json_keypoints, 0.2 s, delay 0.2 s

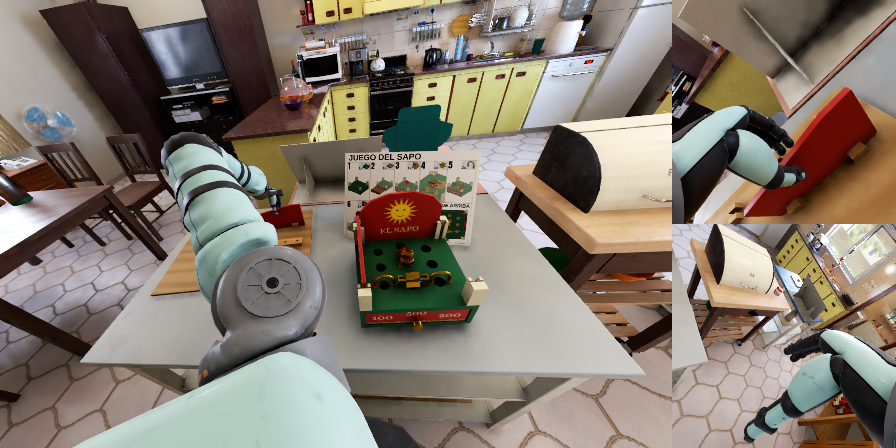R 444 -120 534, 0 0 -100, 100 0 0, 81, tips 13 -10 103, 18 89 104, 3 90 105. L 153 831 100, 0 0 -100, -42 -91 0, 26, tips 12 -20 105, 18 -58 105, 3 -58 105. Base. Head 64 36. Camera 99 81 574, 27 72 -63, 89 -44 -12
{"right": {"points": [444.0, -119.3, 654.1, 394.0, -119.6, 534.0, 494.6, -119.6, 534.3], "thumb": [12.6, -10.4, 103.3], "index": [17.8, 89.0, 104.3], "middle": [3.4, 89.6, 105.3]}, "left": {"points": [152.4, 831.7, 220.1, 143.3, 810.8, 100.1, 162.3, 852.2, 100.1], "thumb": [12.2, -20.2, 105.0], "index": [17.6, -58.2, 105.5], "middle": [3.2, -58.4, 105.5]}, "base": [0.0, 0.0, 0.000], "head": [1.118, 0.632]}

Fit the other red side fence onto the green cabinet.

{"right": {"points": [443.8, -119.6, 654.2, 393.9, -119.8, 534.0, 494.5, -119.8, 534.3], "thumb": [12.6, -10.3, 103.3]}, "left": {"points": [153.3, 830.7, 211.5, 143.1, 809.8, 91.6, 162.2, 851.4, 91.4], "thumb": [12.3, -20.6, 105.0], "index": [17.7, -58.3, 105.5], "middle": [3.3, -58.5, 105.5]}, "base": [-0.1, 0.1, 0.000], "head": [1.115, 0.632]}
